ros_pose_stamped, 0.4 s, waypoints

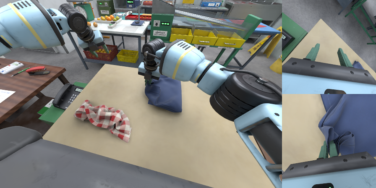R 609 67 59, 7 7 -100, -12 -99 -8, 7. L 690 366 173, 49 1 -87, 42 -88 23, 60. Base. Camera 209 17 443, 63 14 -77, 22 -98 0
right_pose: {position: {x: 0.6095, y: 0.0671, z: 0.0594}, orientation: {x: -0.997, y: 0.062, z: -0.033, w: 0.037}}
right_gripper: {position: 0.0066}
left_pose: {position: {x: 0.6896, y: 0.3659, z: 0.1733}, orientation: {x: 0.936, y: 0.242, z: 0.248, w: 0.060}}
left_gripper: {position: 0.0599}
base: {forward: 0.0000, left: 0.0000, turn_left: 0.000}

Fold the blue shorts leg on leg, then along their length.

right_pose: {position: {x: 0.6092, y: 0.0773, z: 0.0414}, orientation: {x: -0.999, y: 0.021, z: -0.034, w: 0.032}}
right_gripper: {position: 0.0044}
left_pose: {position: {x: 0.6896, y: 0.3663, z: 0.1735}, orientation: {x: 0.936, y: 0.242, z: 0.248, w: 0.060}}
base: {forward: 0.0003, left: 0.0000, turn_left: 0.000}
